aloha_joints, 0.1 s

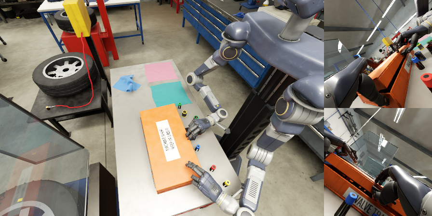R joints 36 27 -135 96 -76 -83 105, 369 62 91, 80 23 -55, 53 15 83, 19, tips 15 30 122, 22 64 124, 5 65 123, -10 43 56, -22 42 51. L joints 64 11 -23 78 88 -102 -93, 415 240 81, 36 -64 -68, -33 59 -73, 96, tips 14 11 122, 24 -105 124, 7 -106 125, -10 -40 66, -21 -39 59. Torso joints 624. Base. Camera 609 397 817, -16 -61 -77, -97 26 -1
[1.112, 0.190, -0.393, 1.368, 1.536, -1.784, -1.621, 1.00, 0.014, 0.011, 0.122, 0.024, -0.105, 0.124, 0.007, -0.106, 0.125, -0.010, -0.040, 0.066, -0.021, -0.039, 0.059, 0.622, 0.477, -2.357, 1.669, -1.321, -1.451, 1.825, 0.20, 0.015, 0.030, 0.122, 0.022, 0.064, 0.124, 0.005, 0.065, 0.123, -0.010, 0.043, 0.056, -0.022, 0.042, 0.051, 0.624, 0.000, 0.000, 0.000]

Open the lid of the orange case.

[1.106, 0.180, -0.396, 1.357, 1.543, -1.776, -1.630, 1.00, 0.021, 0.008, 0.123, 0.024, -0.105, 0.125, 0.007, -0.106, 0.126, -0.010, -0.040, 0.066, -0.021, -0.039, 0.059, 0.621, 0.473, -2.348, 1.684, -1.298, -1.433, 1.801, 0.04, 0.018, 0.057, 0.111, 0.021, 0.050, 0.118, 0.005, 0.049, 0.115, -0.010, 0.042, 0.056, -0.022, 0.042, 0.051, 0.624, 0.000, 0.000, 0.000]
